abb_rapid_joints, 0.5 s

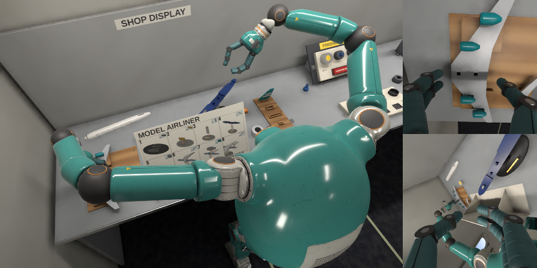R joints 111 58 -71 93 -45 60 -8, 456 33 338, -4 73 -68, -43 -63 -65, 26, tips 0 -22 146, 12 21 146, -12 20 147. L joints 64 104 -78 72 -66 72 -110, 350 670 67, -1 -1 -100, -1 -100 1, 99, tips 0 59 146, 12 -57 147, -12 -58 147. Torso joints 473. Base. Camera -244 383 930, 58 -18 -80, -34 -94 -3
T_ROB_R: MoveAbsJ [110.6,57.6,-70.8,93.4,-45.4,59.8,-8.2], vmax, fine, tool0;
T_ROB_R: g_MoveTo 25.5;
T_ROB_R: Set_thumb [0.0,-22.2,145.6];
T_ROB_R: Set_index [11.5,20.5,146.4];
T_ROB_R: Set_middle [-11.5,20.4,146.6];
T_ROB_L: MoveAbsJ [63.6,104.2,-77.8,72.1,-66.3,71.5,-110.5], vmax, fine, tool0;
T_ROB_L: g_MoveTo 99.0;
T_ROB_L: Set_thumb [0.0,58.8,146.0];
T_ROB_L: Set_index [11.5,-56.9,147.0];
T_ROB_L: Set_middle [-11.5,-57.7,146.7];
Set_torso [472.6];
Set_base [0.0,0.0,0.0];

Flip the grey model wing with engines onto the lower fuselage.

T_ROB_R: MoveAbsJ [110.6,57.6,-70.8,93.5,-45.4,59.8,-8.1], vmax, fine, tool0;
T_ROB_R: g_MoveTo 25.9;
T_ROB_R: Set_thumb [0.0,-22.5,145.7];
T_ROB_R: Set_index [11.5,20.6,146.7];
T_ROB_R: Set_middle [-11.5,20.7,146.7];
T_ROB_L: MoveAbsJ [60.9,103.0,-78.8,72.6,-65.8,67.2,-110.3], vmax, fine, tool0;
T_ROB_L: Set_thumb [0.0,59.0,146.0];
T_ROB_L: Set_index [11.5,-57.2,146.9];
T_ROB_L: Set_middle [-11.5,-57.3,147.2];
